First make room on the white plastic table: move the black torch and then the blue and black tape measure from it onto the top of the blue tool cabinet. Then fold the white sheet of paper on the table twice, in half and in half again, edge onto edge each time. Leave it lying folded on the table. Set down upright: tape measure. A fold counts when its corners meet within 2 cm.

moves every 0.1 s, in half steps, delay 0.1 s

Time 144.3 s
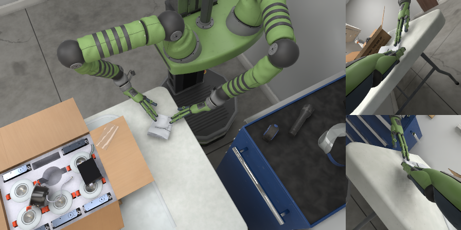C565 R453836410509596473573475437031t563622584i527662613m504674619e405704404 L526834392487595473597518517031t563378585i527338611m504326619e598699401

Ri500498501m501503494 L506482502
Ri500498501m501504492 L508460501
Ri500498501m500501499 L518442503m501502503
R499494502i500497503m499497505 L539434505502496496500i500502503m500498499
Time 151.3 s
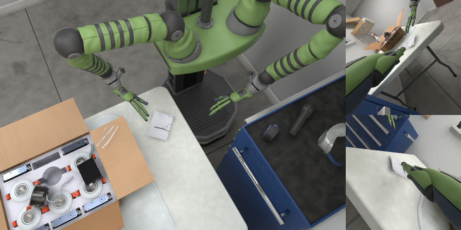C565 R441822404508597475574478436031t563622584i527662612m504674619e410686402 L573811397487595473592522531031t563378585i527338612m504326619e644677417

hold
R496498500
hold
hold
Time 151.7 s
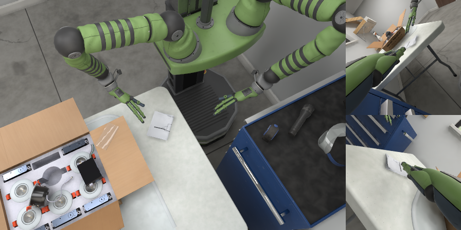C565 R438821402508597475574478436031t563622584i527662612m504674619e411684401 L577810397486595473592522533031t563378585i527338612m504326619e649676421

hold
hold
hold
hold
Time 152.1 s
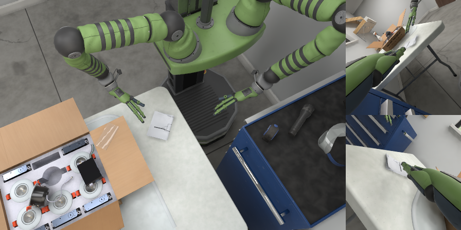C565 R438821402508597475574478436031t563622584i527662612m504674619e411684401 L577810397486595473592522533031t563378585i527338612m504326619e649676421

hold
hold
hold
hold
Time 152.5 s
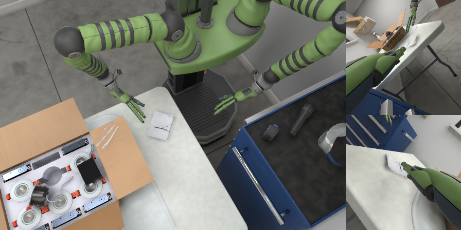C565 R438821402508597475574478436031t563622584i527662612m504674619e411684401 L577810397486595473592522533031t563378585i527338612m504326619e649676420

done
